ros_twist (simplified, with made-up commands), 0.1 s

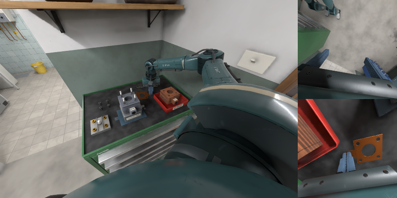R 473 -476 17, -1 0 -100, 58 82 0, 1. L 351 416 275, 0 0 -100, 0 100 0, 110. Base. Head -46 42. Camera 88 -60 463, 52 -53 -67, -72 -70 0

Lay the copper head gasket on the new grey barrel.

right_twist: {linear: {x: -0.008, y: 0.008, z: 0.109}, angular: {x: 0.00, y: 0.00, z: 0.00}}
right_gripper: {position: 0.000}
left_twist: {linear: {x: 0.000, y: 0.000, z: 0.000}, angular: {x: 0.00, y: 0.00, z: 0.00}}
left_gripper: {position: 0.110}
cmd_vel: {linear: {x: 0.000, y: 0.000}, angular: {z: 0.00}}
head: {pan: 0.00, tilt: 0.00}
